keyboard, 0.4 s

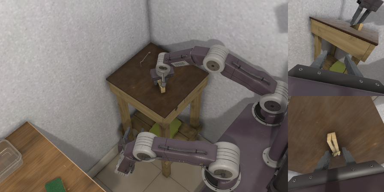R -8 1265 1138, -9 92 38, -97 0 -23, 42. L -145 1349 885, 16 31 94, 99 0 -17, 60. Camera 2053, -6 77 63, 100 8 0

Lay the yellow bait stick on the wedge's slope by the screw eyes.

R> r33 z8
